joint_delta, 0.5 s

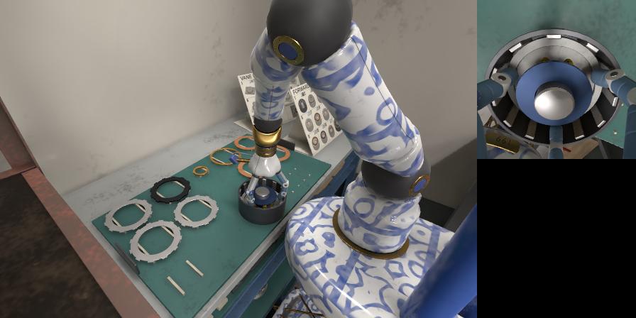R joints -63 39 -71 140 61 43 34, 354 9 70, 1 0 -100, 1 -100 0, 93, tips 0 -57 147, 46 26 147, -46 26 147. Torso joints 509. Base. Camera 40 482 562, 55 -63 -54, -76 -65 -1

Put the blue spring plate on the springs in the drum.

R454480439494445526541503t500501500i503501500m498501500 B500500500
